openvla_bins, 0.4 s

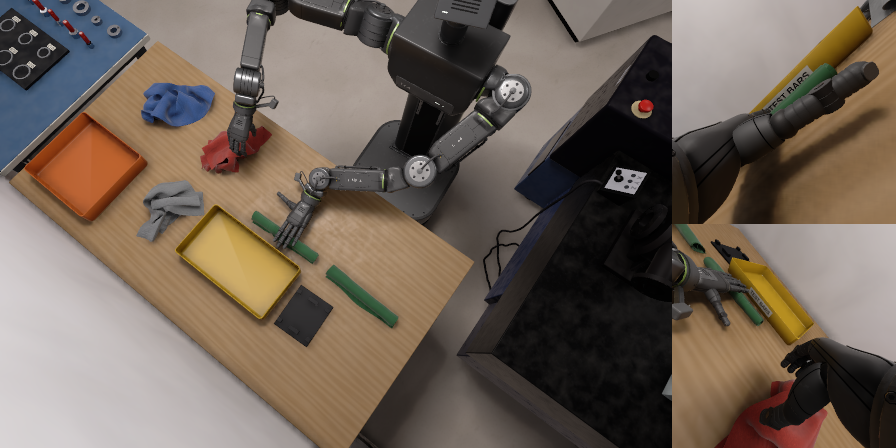R -268 -247 1286, 0 28 96, -40 88 -26, 59, tips 13 4 104, 18 74 105, 4 75 106, -10 75 102, -23 76 91. L -141 17 1349, -22 59 78, 51 -61 61, 81, tips 103 -3 28, 23 -123 79, 4 -129 85, -14 -123 81, -34 -105 69. Base. Camera 2095, 0 -28 -96

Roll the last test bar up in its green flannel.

128 128 128 128 128 128 187 128 128 128 128 128 128 128 128 128 128 128 128 128 128 128 127 127 125 128 128 128 255 128 128 128 128 128 128 128 128 128 128 128 128 128 128 128 128 128 128
